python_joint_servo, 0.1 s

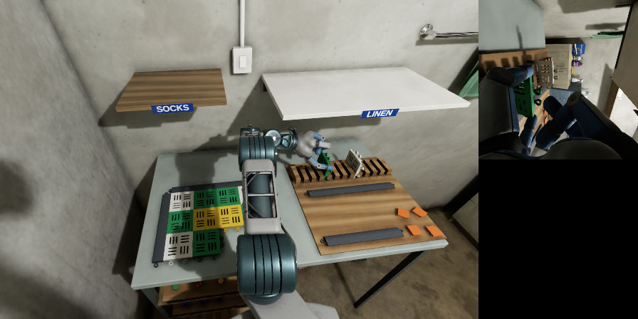R joints -25 32 66 60 77 10 81, 649 -307 972, -3 -96 -27, -71 -17 68, 34, tips 0 -70 158, -24 0 96, 0 -17 125, -75 0 160. Torso joints 562. Base. Camera 23 151 1541, 73 -11 -67, -15 -99 0
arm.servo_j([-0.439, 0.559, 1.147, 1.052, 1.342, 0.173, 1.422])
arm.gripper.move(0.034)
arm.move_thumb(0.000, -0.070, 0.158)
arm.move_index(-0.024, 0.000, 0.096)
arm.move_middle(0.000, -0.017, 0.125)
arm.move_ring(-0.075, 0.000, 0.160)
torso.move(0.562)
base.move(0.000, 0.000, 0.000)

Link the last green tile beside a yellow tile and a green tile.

arm.servo_j([-0.446, 0.566, 1.095, 1.068, 1.347, 0.180, 1.387])
arm.gripper.move(0.020)
arm.move_thumb(0.000, -0.058, 0.159)
arm.move_index(-0.023, 0.000, 0.098)
arm.move_middle(0.000, -0.020, 0.121)
arm.move_ring(-0.057, 0.000, 0.162)
